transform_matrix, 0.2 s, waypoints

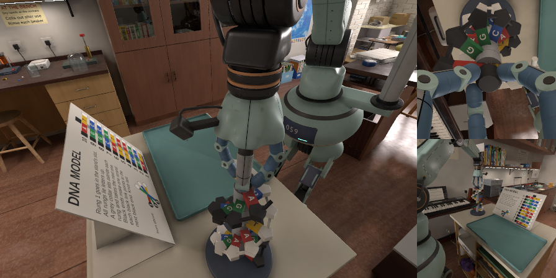R 571 152 274, 1 0 -100, -82 -58 -1, 20, tips 0 -16 145, 16 12 146, -19 -5 142. Base. Camera 754 290 520, -51 -62 -60, -75 66 -5
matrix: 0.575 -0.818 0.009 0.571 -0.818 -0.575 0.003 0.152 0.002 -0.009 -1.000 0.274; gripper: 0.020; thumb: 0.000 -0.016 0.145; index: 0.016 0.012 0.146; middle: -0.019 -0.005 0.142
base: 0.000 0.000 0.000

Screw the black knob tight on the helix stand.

matrix: 0.566 -0.825 0.006 0.569 -0.825 -0.566 0.003 0.152 0.001 -0.007 -1.000 0.274; gripper: 0.000; thumb: 0.001 -0.004 0.139; index: -0.009 0.006 0.133; middle: -0.002 -0.002 0.138
